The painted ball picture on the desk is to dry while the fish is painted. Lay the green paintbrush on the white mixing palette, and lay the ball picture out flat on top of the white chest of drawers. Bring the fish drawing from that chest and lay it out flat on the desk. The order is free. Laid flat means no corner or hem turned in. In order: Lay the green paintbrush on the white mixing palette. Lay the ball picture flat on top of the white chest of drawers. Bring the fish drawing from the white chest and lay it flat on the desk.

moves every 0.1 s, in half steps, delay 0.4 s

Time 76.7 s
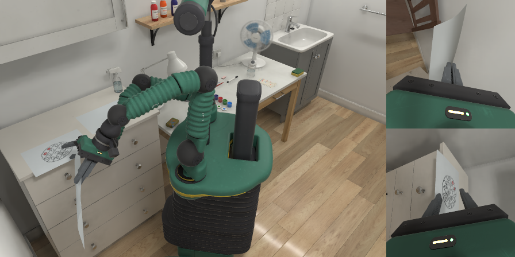C537 R352744524413542527460409513054e444676565 L406692427444576467426436479002e513629486

R500520507
R500514504
R496508509
R489504517
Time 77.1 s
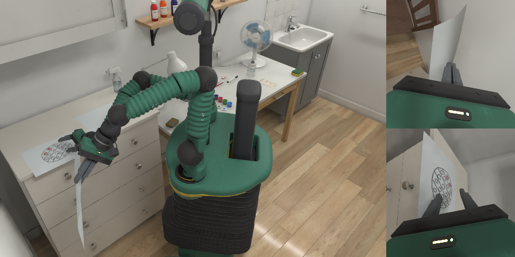C537 R345745535414543527459410513054e443677571 L406692427444576467426436479002e513629486

R476504530
R467504541
R464504546
R463504547
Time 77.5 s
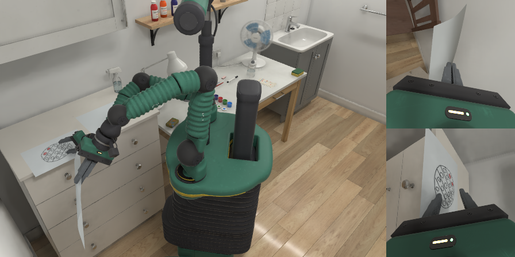C537 R344748536413542527460409513053e443679572 L406692426444576467426436479002e513628486

R463504547
R465504544
R473504535
R483504527
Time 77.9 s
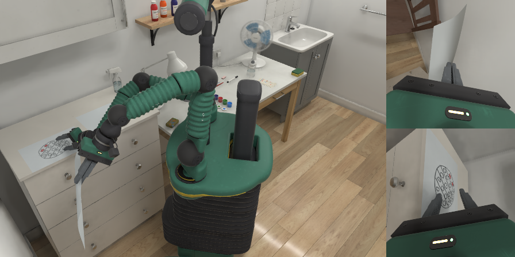C537 R338748543413542527460409513053e442680575 L406692427444576467426436479002e513628486

R492504516
hold
R500504504
hold
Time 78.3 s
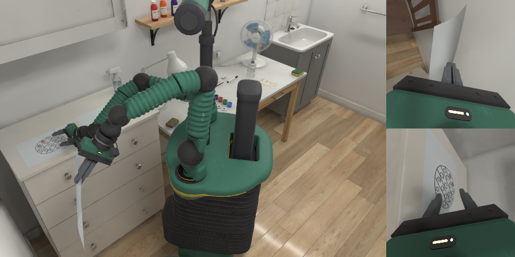C537 R330748551413542527460409513053e441683577 L406692427444576467426436479002e513629486

R501502503
R502494504
R502482504
R511464505e509478513
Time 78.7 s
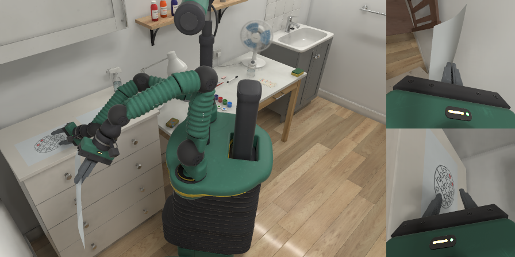C537 R329748552413542527460409513053e441683578 L406692426444576467426436479002e513629486

R528454508499498497496e515462524
R552456519498498492500e527442539
R573462530496496488496
R589468536495494485500
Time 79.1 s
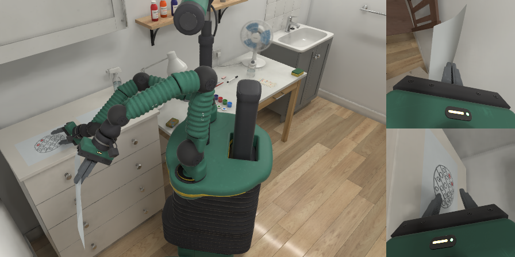C537 R329748553414542527460409513054e442682578 L406692427444576467426436479002e513629486

R598474539496494483496
R602478542496496481500
R604478541496496481497
R603478540496494481500
